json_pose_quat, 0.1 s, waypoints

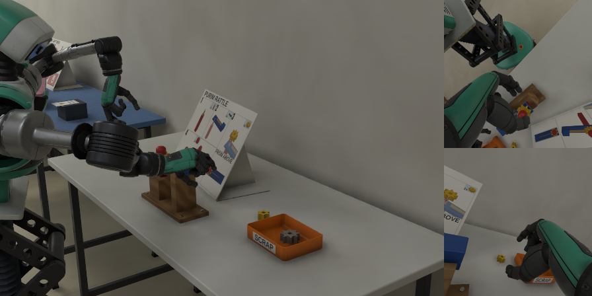R 548 -52 915, 64 22 -73, 76 -10 64, 35, tips 15 12 124, 15 81 125, 6 44 74, -10 40 66, -21 39 59. L 379 244 1029, 64 5 -76, 74 22 64, 50, tips 15 -14 124, 23 -79 126, 7 -79 125, -10 -40 66, -22 -39 59. Base. Camera 235 -1553 1484, 23 92 -31, 97 -25 -2
{"right": {"position": [0.548, -0.052, 0.915], "rotation": [0.156, 0.664, 0.652, 0.330], "gripper": 0.035, "thumb": [0.015, 0.012, 0.124], "index": [0.015, 0.081, 0.125], "middle": [0.006, 0.044, 0.074], "ring": [-0.010, 0.040, 0.066], "little": [-0.021, 0.039, 0.059]}, "left": {"position": [0.379, 0.244, 1.029], "rotation": [0.254, 0.579, 0.740, 0.232], "gripper": 0.050, "thumb": [0.015, -0.014, 0.124], "index": [0.023, -0.079, 0.126], "middle": [0.007, -0.079, 0.125], "ring": [-0.010, -0.040, 0.066], "little": [-0.022, -0.039, 0.059]}, "base": [0.000, 0.000, 0.000]}

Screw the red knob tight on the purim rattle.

{"done": true}
